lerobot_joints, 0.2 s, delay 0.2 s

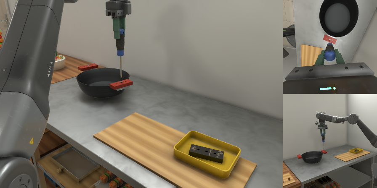R joints -85 54 22 0 104 107, 186 674 1150, 0 0 -100, 37 93 0, 32. Torso joints 458. Base. Camera 295 -232 1312, -2 91 -41, 100 3 1
{"j1.pos": -84.9, "j2.pos": 53.9, "j3.pos": 21.5, "j4.pos": -0.2, "j5.pos": 104.4, "j6.pos": 106.5, "grip.pos": 29, "t1.pos": 458.4, "forward.pos": 0.0, "left.pos": 0.0, "turn_left.pos": 0.0}

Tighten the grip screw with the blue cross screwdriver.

{"j1.pos": -84.8, "j2.pos": 53.5, "j3.pos": 22.2, "j4.pos": -0.1, "j5.pos": 104.0, "j6.pos": 57.6, "grip.pos": 21, "t1.pos": 458.4, "forward.pos": -0.1, "left.pos": 0.1, "turn_left.pos": 0.0}
